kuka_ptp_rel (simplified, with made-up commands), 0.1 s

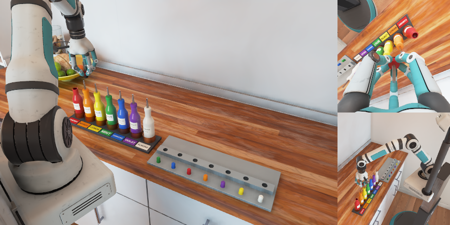R joints -54 35 84 0 62 35, 415 495 272, 0 -1 -100, 95 33 0, 21, tips 0 -18 145, 18 -5 145, 11 15 145, -10 15 145, -17 -5 145. Torso joints 861. Base. Camera -40 -514 774, 56 60 -57, 73 -69 -1

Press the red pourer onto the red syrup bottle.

PTP_REL {A1 -1.52, A2 2.81, A3 -3.43, A4 0.00, A5 0.62, A6 1.52}
GRIP(5.9)
